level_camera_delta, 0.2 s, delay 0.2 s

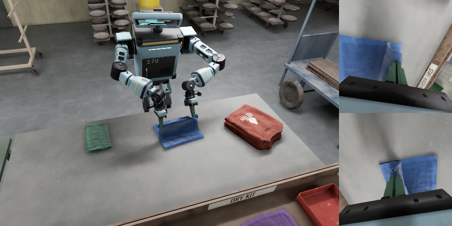R -27 1070 1101, 10 97 -20, -39 22 90, 3. L 193 1071 1199, 21 84 -50, 33 -54 -77, 2. Base. Camera 2004, 2 66 75, 100 -3 0

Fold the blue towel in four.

R489531527522499511497 L488529531502498501498
